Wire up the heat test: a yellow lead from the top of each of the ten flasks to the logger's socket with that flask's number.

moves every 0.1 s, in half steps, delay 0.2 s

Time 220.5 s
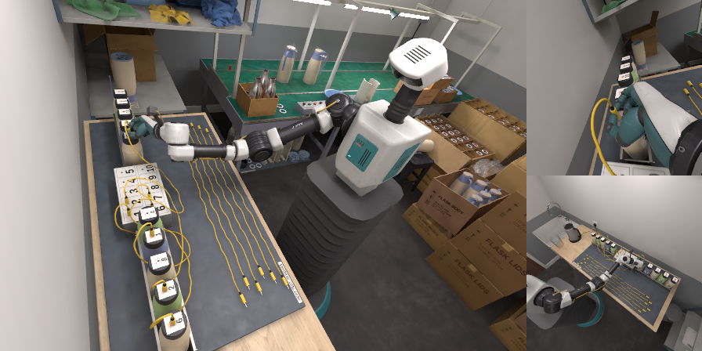C543 R408666452417552480475497597000t519536605i519555608m507545563r490543556l478542551e530660455

R505516495508500491500
R507514497504500501500
R507514497501500504500
hold
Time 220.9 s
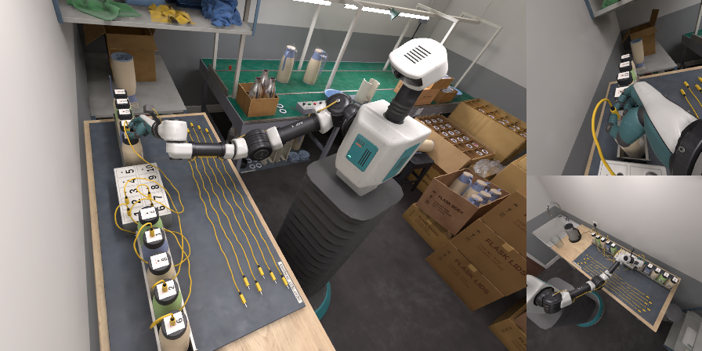C543 R408667452420557481475497597000t519536605i519555608m507545563r490543556l478542551e529657454

hold
hold
R506506499
R506500499
R506496499t501521488
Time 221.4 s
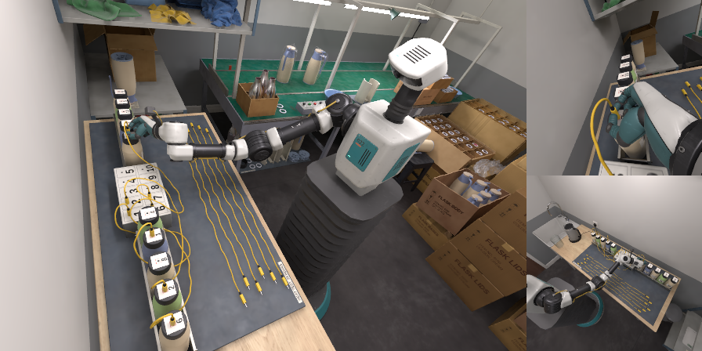C543 R408667452419555481475496597000t519536605i519555608m507545563r490543556l478542551e530659454

R506492499
R506490499
R506492499
hold
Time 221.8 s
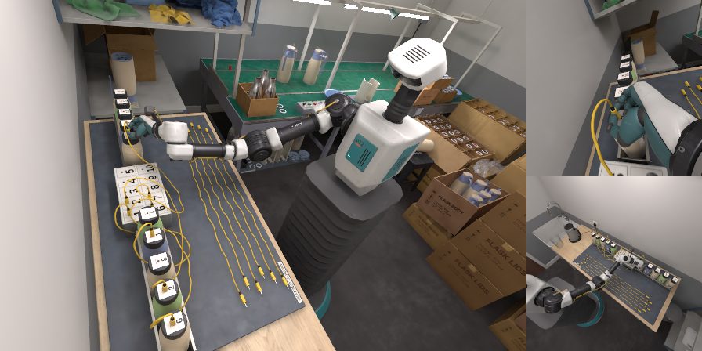C543 R408667452419556481475496597000t518536605i519555608m507545563r490543556l478542551e530659454

hold
Rt501511494i503488492
R506494499t500500499i500499500
Rt500498500i500502500
R504496499t500496500i499504500
Rt500493500i499508499m500499503r500499502l500499501
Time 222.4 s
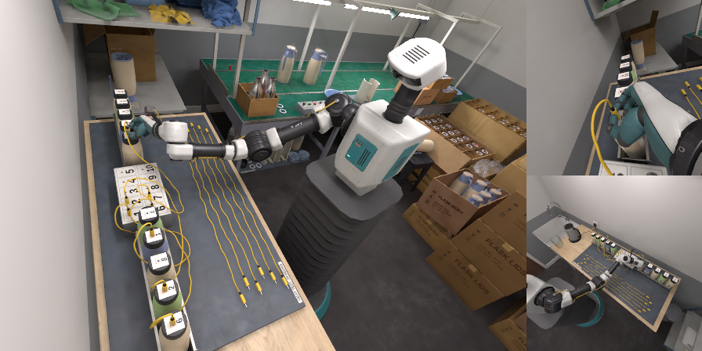C543 R408667452419556481475496597000t518535605i519556608m507545563r490543556l478542551e530659454

Rt500493501i499508499m500499507r500500504l501497503
Rt500498501i499505500m500498507r500499504l500499504
Ri500501500m500499507r500498507l500499503
Rt500502500i500499500m500500505l500501504
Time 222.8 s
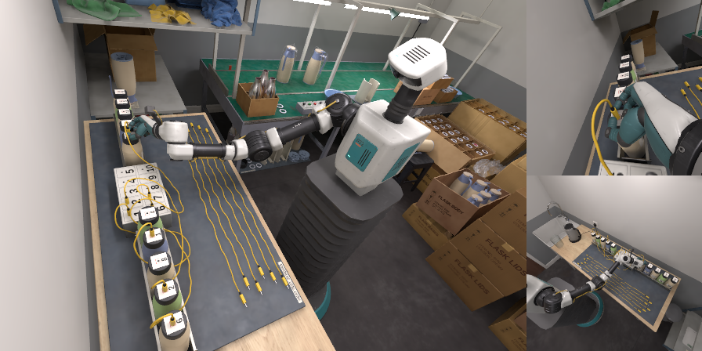C543 R408667452419556481475496597011t517528606i518564608m507544566r490542558l478540552e530659454

Rr500499504l501499504
R504496501r500500502l501499504
R506496501m500500501
R514490502r500500501
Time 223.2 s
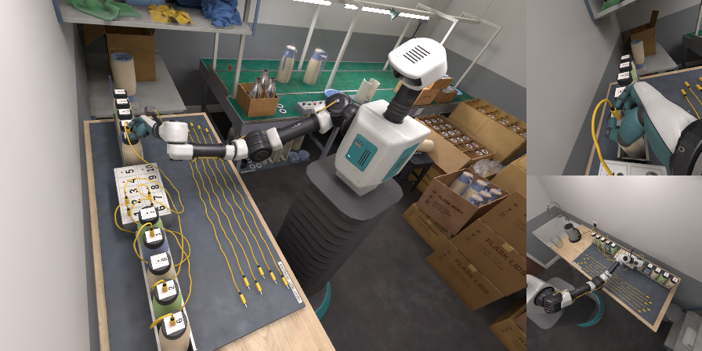C543 R408667452419556481475496597010t517529606i518565608m507543573r490540565l478540557e530659454

R528480505
R545468508
R561456513
R569452514
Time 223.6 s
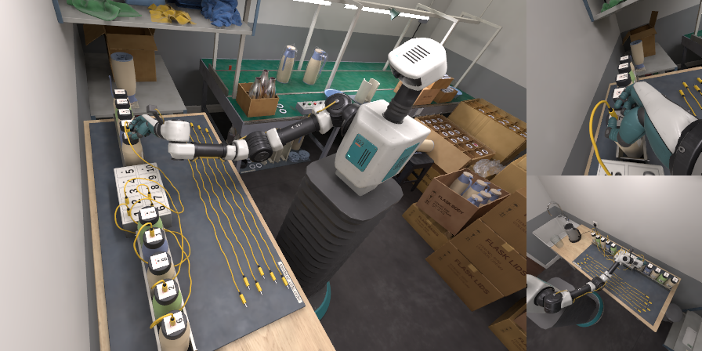C543 R409666453419556481475496597010t517530606i518565608m507543574r490540566l479539559e531661456

R567452514
R555460512
R541470507
R528480505
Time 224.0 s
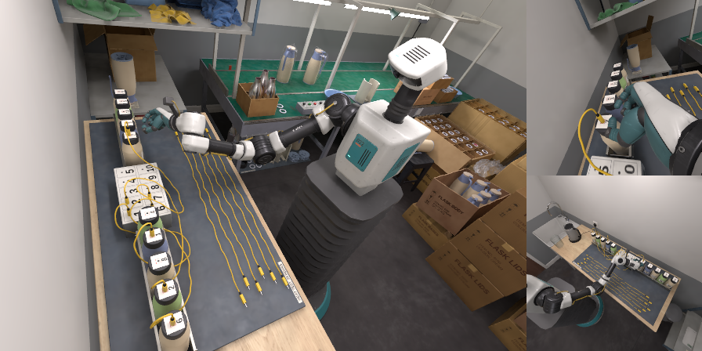C543 R423657456419555481475496597010t517530606i518565608m507543574r490540566l479539559e536669462

hold
hold
hold
hold
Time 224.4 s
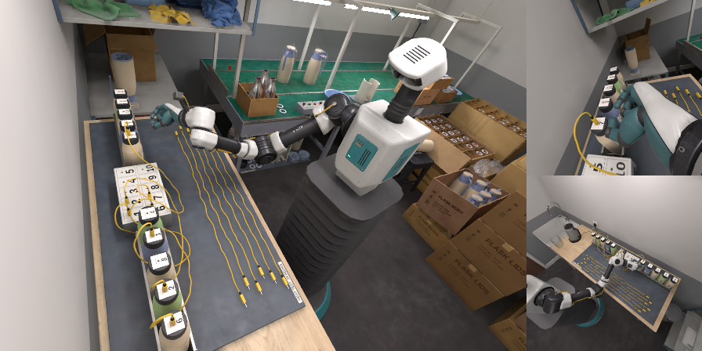C543 R429653457419556481475496597010t517530606i518565608m507543574r490540566l479539559e538671464

hold
R504494499
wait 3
B499502500
B497509500
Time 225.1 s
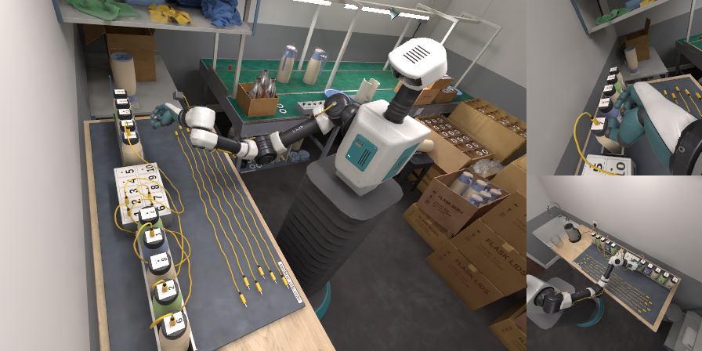C543 R429653457419556481475496597010t517530606i518565608m507543574r490540566l479539559e538671464

R504494499 B495518500
B492527500
B490536500
B487543500
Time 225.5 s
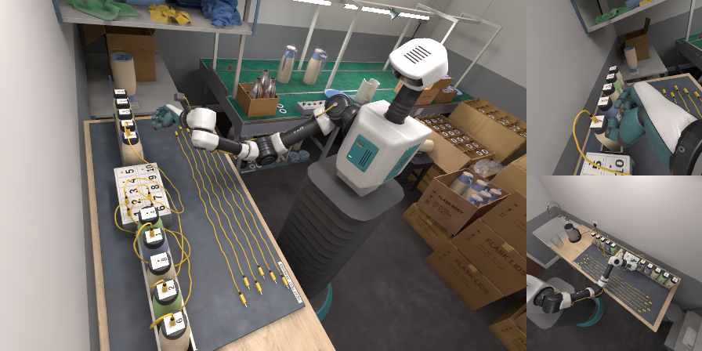C543 R431654455419556481475496597010t517530606i518565608m507543574r490540566l479539559e541671462

B486549501
B484553501
B484554500
B484554500
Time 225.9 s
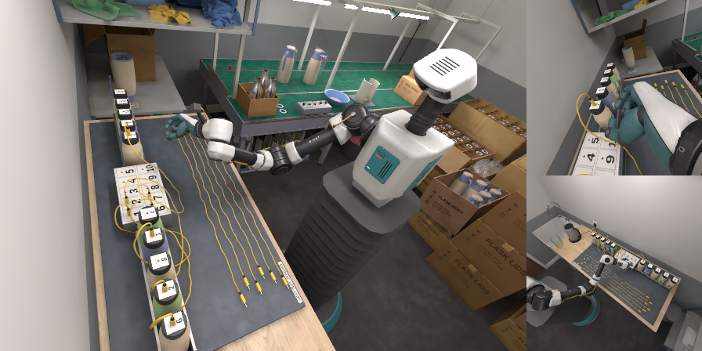C543 R447653442419556481475496597010t517530606i518565608m507543574r490540566l479539559e556671450

B484553500
B485551500
B487546500
B488540501
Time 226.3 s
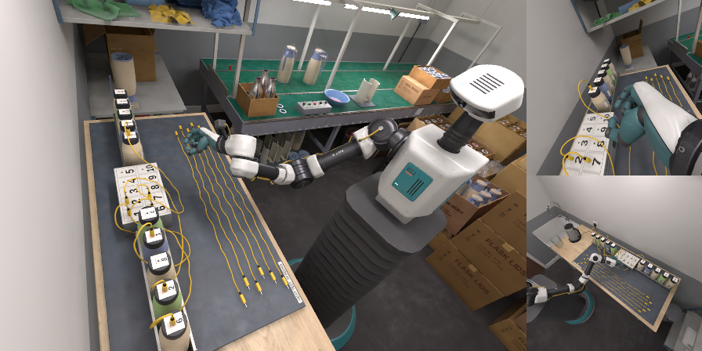C543 R464653429419556481475496597010t517530606i518565608m507543574r490540566l479539559e575671435

B490533501
B493525500
B495515500
B498506500
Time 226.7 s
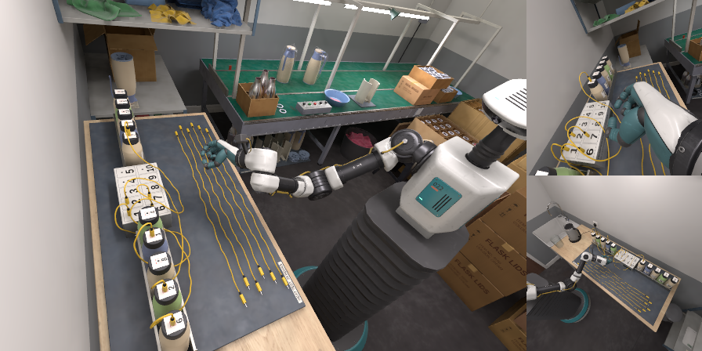C543 R480653416419556481475496597010t517530606i518565608m507543574r490540566l479539559e590671423

hold
hold
hold
hold
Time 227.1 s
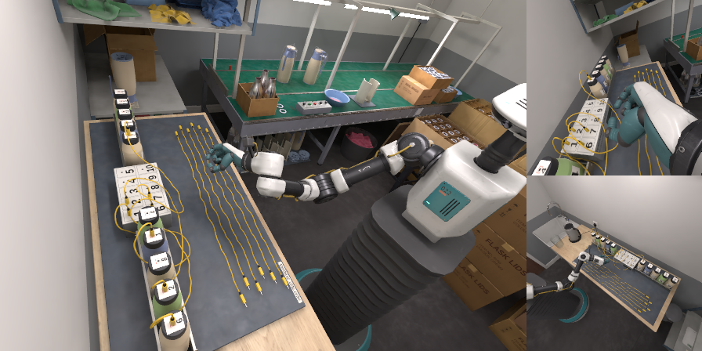C543 R484653413419556481475496597010t517530606i518565608m507543574r490540566l479539559e593671421

hold
hold
hold
hold
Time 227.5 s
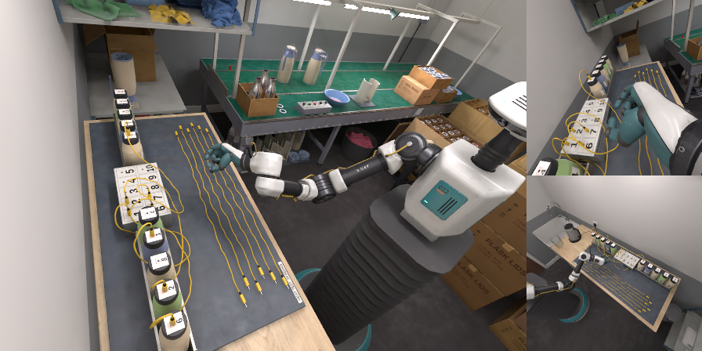C543 R484653413419556481475496597010t517530606i518565608m507543574r490540566l479539559e593671420

hold
hold
R515502484502492498500
R526512466505482497500
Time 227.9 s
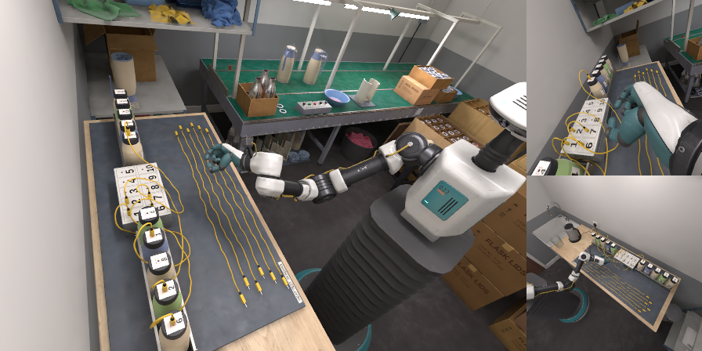C543 R484653413419556481475496597010t517530606i518565608m507543574r490540566l479539559e593671420

R538524448509470496500
R546530435511460496500
R552534424513454494500
R556538419514448492500
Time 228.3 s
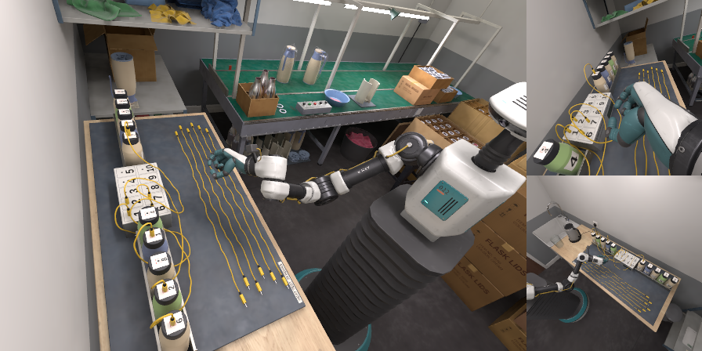C543 R487655408422558476467494594010t517530606i518565608m507543574r490540566l479539559e597674421

R558540415514446490500
R558540415514446490500
R558538415514446492500
R558538415514446492500
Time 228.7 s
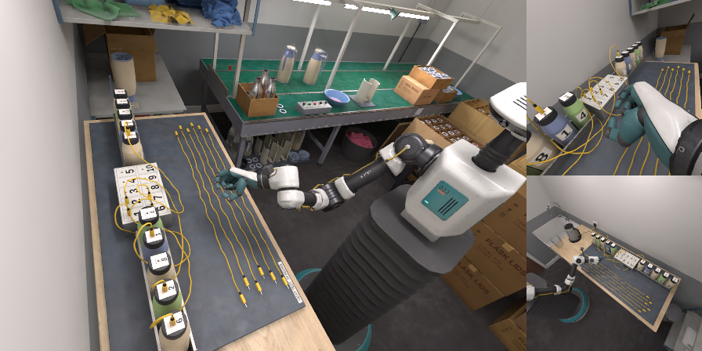C543 R500665389439566455433488573010t517530606i518565608m507543574r490540566l479539559e606682421

R558540415516446493500
R556538415516446493500
R556540415514446490500
R559540413514446490500
